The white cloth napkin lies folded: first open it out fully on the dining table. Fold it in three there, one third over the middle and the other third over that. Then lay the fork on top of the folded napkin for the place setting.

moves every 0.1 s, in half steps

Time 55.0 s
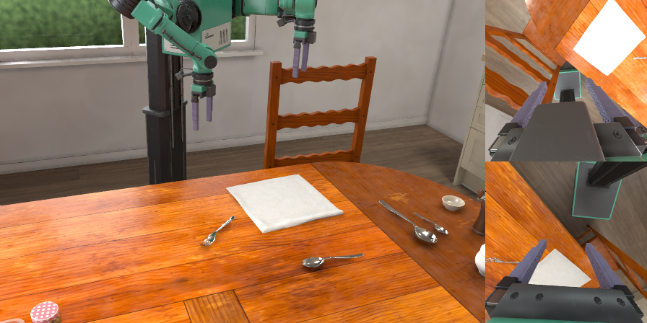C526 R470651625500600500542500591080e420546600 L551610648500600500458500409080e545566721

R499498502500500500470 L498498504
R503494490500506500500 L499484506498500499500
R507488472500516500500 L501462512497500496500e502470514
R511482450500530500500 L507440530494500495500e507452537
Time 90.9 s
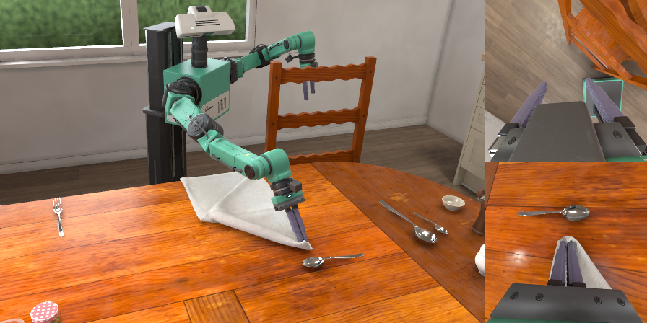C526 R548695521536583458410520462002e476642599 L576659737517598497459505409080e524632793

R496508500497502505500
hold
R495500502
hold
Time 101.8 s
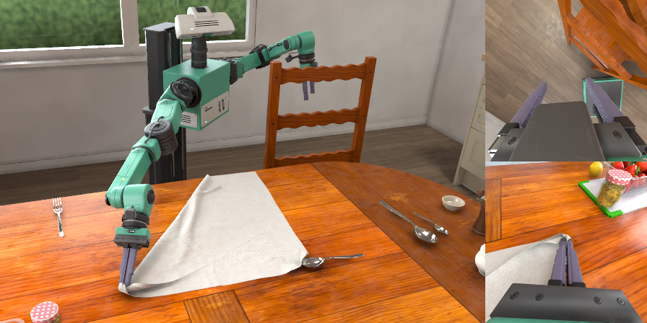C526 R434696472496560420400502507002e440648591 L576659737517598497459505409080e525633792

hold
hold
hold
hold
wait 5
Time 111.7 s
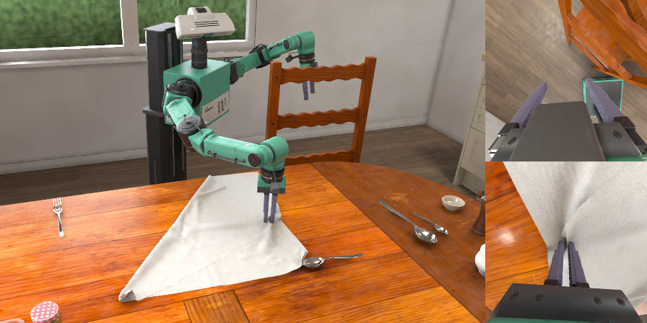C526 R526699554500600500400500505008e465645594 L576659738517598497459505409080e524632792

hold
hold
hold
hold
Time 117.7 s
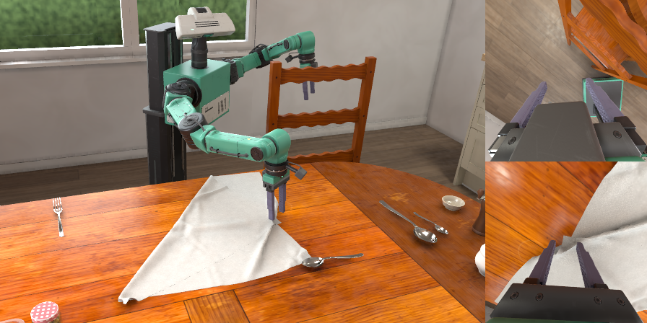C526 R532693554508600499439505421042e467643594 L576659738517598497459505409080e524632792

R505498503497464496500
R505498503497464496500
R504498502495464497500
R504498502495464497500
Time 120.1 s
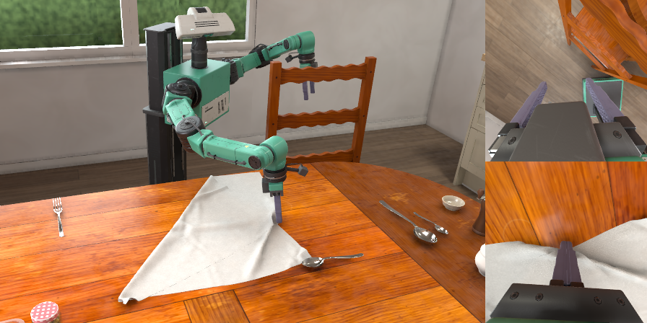C526 R534699555514599499495499400002e464646594 L576659738517598497459505409080e524632792

hold
hold
R506502501
R521502502
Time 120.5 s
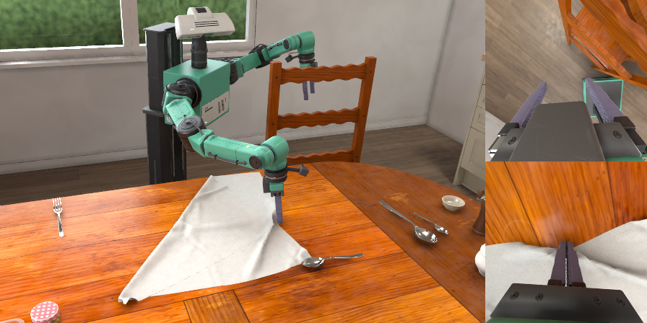C526 R535699555514599499495499400002e465646594 L576659738517598497459505409080e524632792

R532502502
R534502503
R527502504
R513502502
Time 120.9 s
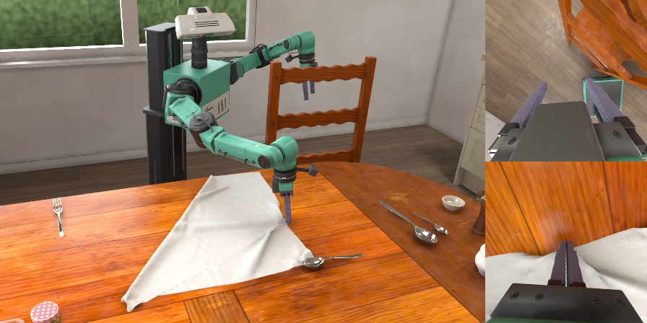C526 R541699555514599499495500400002e474643597 L576659738517598497459505409080e524632792

hold
hold
R499494502502496496500
R499486502502494492500
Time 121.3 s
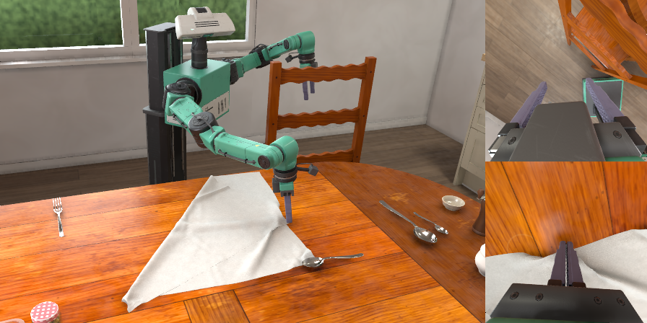C526 R541698555516599500497500400002e474643597 L576659738517598497459505409080e524632792

R499486502502490487500
R499492502503488486500
R501496503503488486500
R501496503502488483500
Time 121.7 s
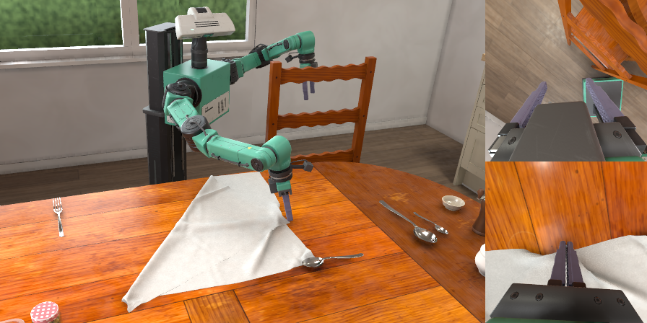C526 R542696555526597503506501400002e468645595 L576659738517598497459505409080e524632792

R500498504502488483500
R500500504501488485500
R501500503501488485500
R499502502500490487500
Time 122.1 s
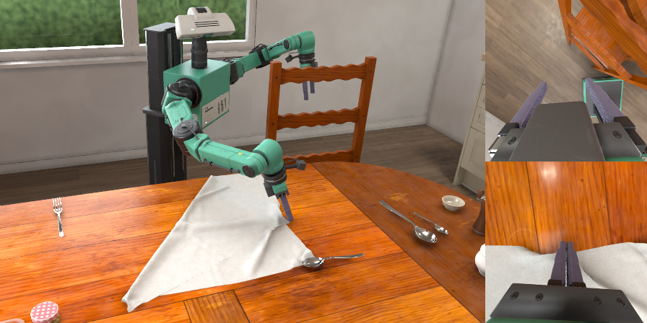C526 R542697556536593506515501401002e462648593 L576659738517598497459505409080e524632792

R499506502501492489500
R499510502499494493500
hold
hold
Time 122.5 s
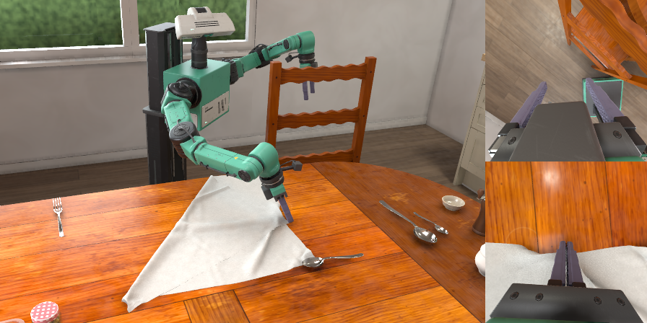C526 R542698556540591507518499402002e459650593 L576659738517598497459505409080e524632792

hold
R501502498
R515502492
R530502484
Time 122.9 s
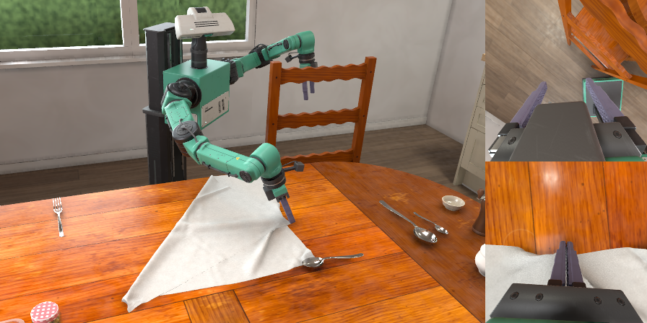C526 R544698554540591507518500402002e462650594 L576659738517598497459505409080e524632792

R538502481
R536502482
R520502490
hold
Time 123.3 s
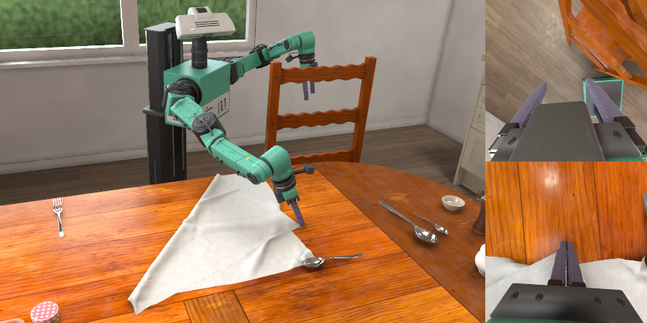C526 R551698552540591507518500402002e476644599 L576659738517598497459505409080e524632792

hold
hold
R496492500500504504526
R491484500501510507500
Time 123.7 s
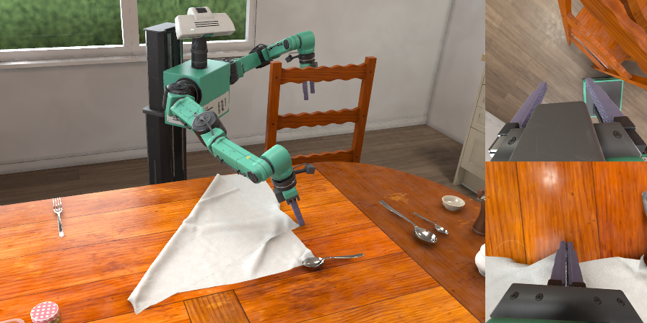C526 R550697551538592507516500401013e477643599 L576659738517598497459505409080e524632792

R487484500499514511500
R480492499499516515500
R479496501498516517500
R481498502498518517500
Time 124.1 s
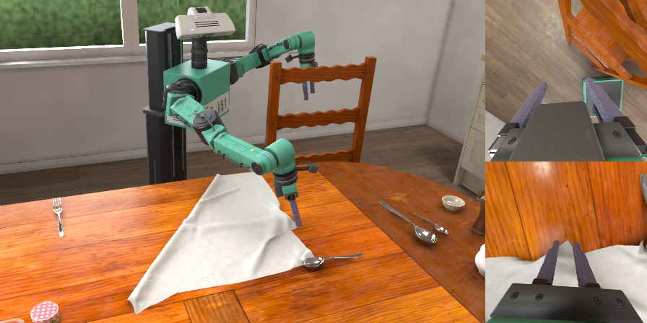C526 R547696551528596502504501400028e477641599 L576659738517598497459505409080e524632792

R482498500499516515500
R484498501498514513500
R489498504498510508500
hold
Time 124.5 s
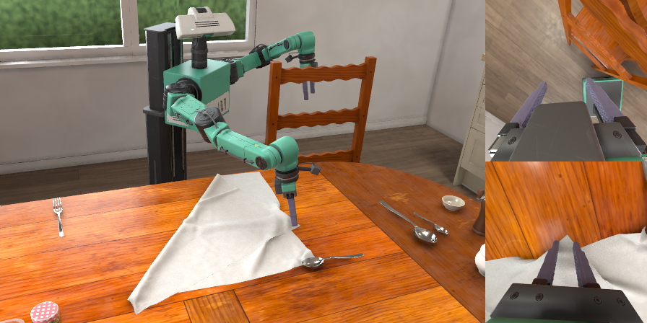C526 R545696551521598499495500400028e478639600 L576659738517598497459505409080e524632792

R496498503
hold
R497500501
R499510502
R498520504
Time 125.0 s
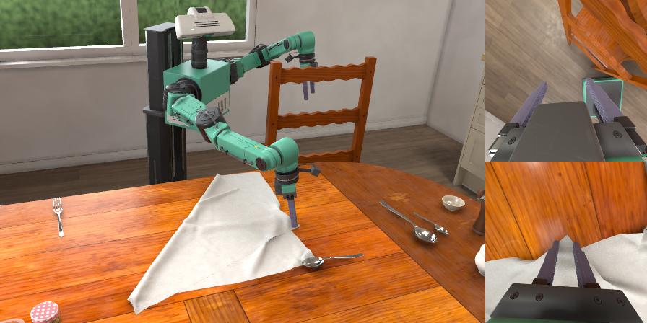C526 R545698551521598499495500400028e479640600 L576659738517598497459505409080e524632793

R496516503
hold
hold
R497504501
hold
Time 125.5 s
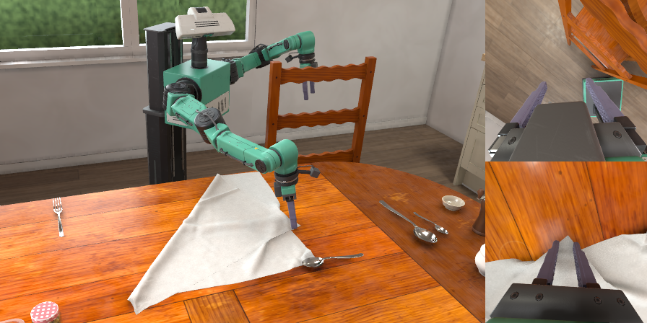C526 R545698551521598499495500400028e479641600 L576659738517598497459505409080e524632792

hold
R497504501500500500490
R497504501500500500490
R497504501500500500490
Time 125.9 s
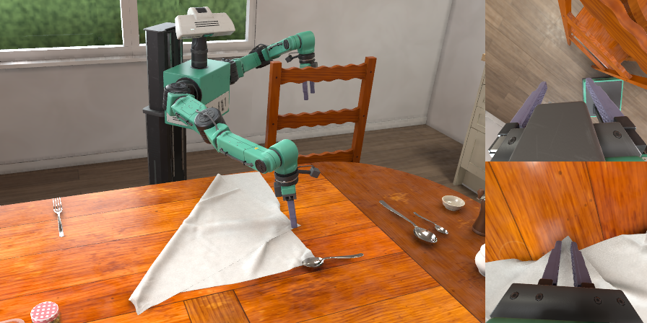C526 R545698551521598499495500400018e479641600 L576659738517598497459505409080e524632792

R497504501500500500491
R497504501500500500491
R497504501500500500492
hold
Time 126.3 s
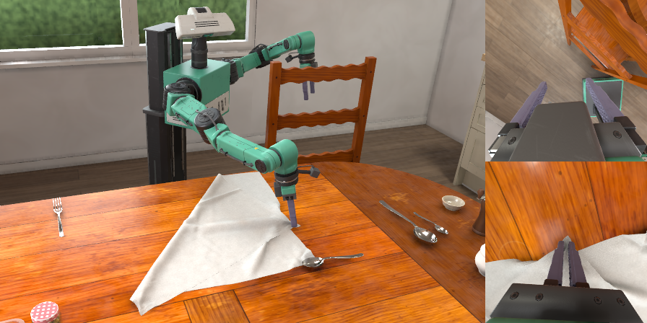C526 R545698551521598499495500400008e478641600 L576659738517598497459505409080e524632792

hold
R496504500500500500495
hold
hold
